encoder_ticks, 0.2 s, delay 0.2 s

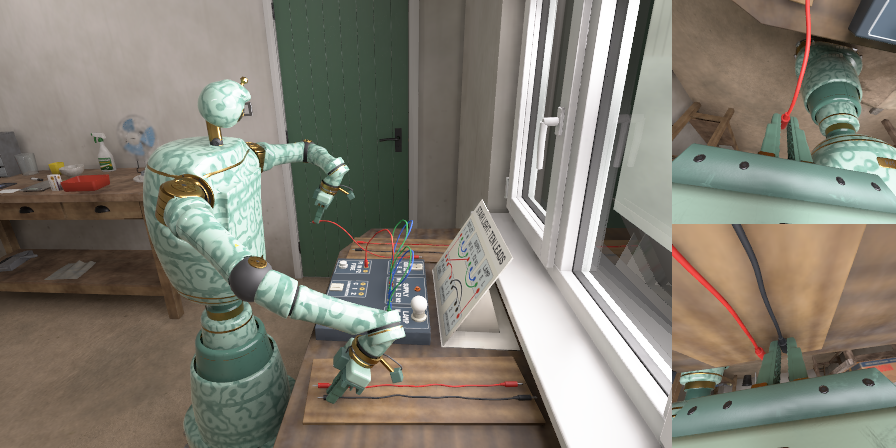R joints 74 40 -89 47 132 -127 -135, 455 -426 26, -56 -8 -82, 15 -99 -1, 11. L joints 82 68 -83 130 144 -124 -77, 286 286 168, -41 2 -91, -5 -100 0, 11. Torso joints 315. Base. Camera 623 -1114 717, -17 91 -37, 98 16 -7
2894,2501,1030,2587,3545,604,509,11,2977,2821,1098,3522,3684,637,1174,11,315,0,0,2048

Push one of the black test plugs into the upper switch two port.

2894,2500,1030,2585,3545,604,508,0,2967,2688,1161,3532,3406,727,1271,0,315,0,0,2048
